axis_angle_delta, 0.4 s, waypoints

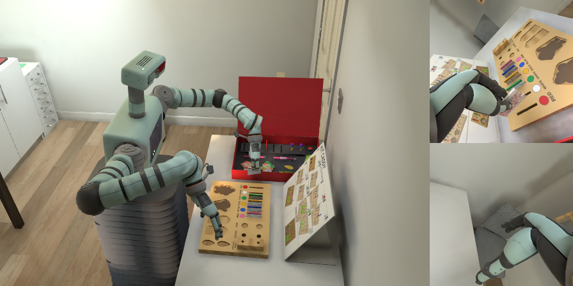R 400 -473 349, 0 0 -100, 64 -77 0, 81, tips 13 -10 103, 18 89 104, 3 90 105. L 505 72 130, 2 0 -100, -23 97 -1, 0, tips 13 -33 105, 18 -46 105, 4 -45 106. Base. Camera 562 -1288 1266, -13 80 -59, 99 14 -4

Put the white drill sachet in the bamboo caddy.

right position: 0.0 0.0 0.0
left position: 0.6 -4.7 -4.4; rotation: 0.04 -0.41 -0.91 13.1; thumb: 0.1 -0.9 -0.3; index: -0.1 0.5 -0.2; middle: -0.1 0.4 -0.2
base: 0.0 0.0 0.0
